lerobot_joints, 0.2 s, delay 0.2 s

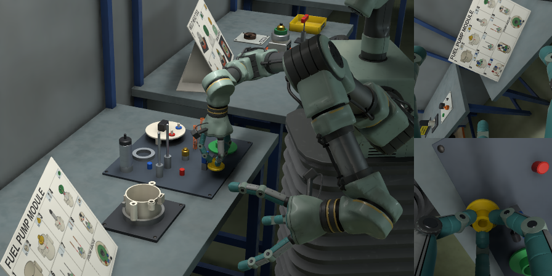R joints 53 55 -64 128 -151 121 -76, 372 -258 64, 0 0 -100, 18 -98 0, 19, tips 0 -18 146, 14 8 146, -16 9 146. L joints 135 26 108 117 40 133 36, 387 480 331, 82 -43 -37, -56 -72 -41, 142, tips 0 82 147, 71 -41 147, -71 -41 147. Torso joints 383. Base. Camera 575 1544 1062, -9 -89 -46, -100 9 2
{"right_j1.pos": 53.1, "right_j2.pos": 55.2, "right_j3.pos": -63.5, "right_j4.pos": 128.0, "right_j5.pos": -150.9, "right_j6.pos": 121.3, "right_j7.pos": -75.8, "right_grip.pos": 14, "right_thumb_x.pos": 0.0, "right_thumb_y.pos": -17.6, "right_thumb_z.pos": 146.0, "right_index_x.pos": 14.5, "right_index_y.pos": 8.5, "right_index_z.pos": 146.0, "right_middle_x.pos": -16.5, "right_middle_y.pos": 8.7, "right_middle_z.pos": 145.9, "left_j1.pos": 135.2, "left_j2.pos": 25.7, "left_j3.pos": 108.2, "left_j4.pos": 116.9, "left_j5.pos": 40.1, "left_j6.pos": 132.8, "left_j7.pos": 35.6, "left_grip.pos": 100, "left_thumb_x.pos": 0.0, "left_thumb_y.pos": 82.0, "left_thumb_z.pos": 146.6, "left_index_x.pos": 71.1, "left_index_y.pos": -41.1, "left_index_z.pos": 146.5, "left_middle_x.pos": -71.1, "left_middle_y.pos": -41.1, "left_middle_z.pos": 146.5, "t1.pos": 382.8, "forward.pos": 0.0, "left.pos": 0.0, "turn_left.pos": 0.0}

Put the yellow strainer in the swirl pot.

{"right_j1.pos": 59.8, "right_j2.pos": 52.4, "right_j3.pos": -66.0, "right_j4.pos": 133.3, "right_j5.pos": -156.7, "right_j6.pos": 122.1, "right_j7.pos": -62.3, "right_grip.pos": 3, "right_thumb_x.pos": 0.0, "right_thumb_y.pos": -7.6, "right_thumb_z.pos": 141.6, "right_index_x.pos": 1.0, "right_index_y.pos": 1.9, "right_index_z.pos": 139.1, "right_middle_x.pos": -3.9, "right_middle_y.pos": 1.1, "right_middle_z.pos": 138.9, "left_j1.pos": 135.2, "left_j2.pos": 25.6, "left_j3.pos": 108.2, "left_j4.pos": 116.9, "left_j5.pos": 40.0, "left_j6.pos": 132.8, "left_j7.pos": 35.7, "left_grip.pos": 100, "left_thumb_x.pos": 0.0, "left_thumb_y.pos": 82.0, "left_thumb_z.pos": 146.6, "left_index_x.pos": 71.1, "left_index_y.pos": -41.1, "left_index_z.pos": 146.5, "left_middle_x.pos": -71.1, "left_middle_y.pos": -41.1, "left_middle_z.pos": 146.5, "t1.pos": 382.4, "forward.pos": 0.0, "left.pos": 0.2, "turn_left.pos": 0.0}
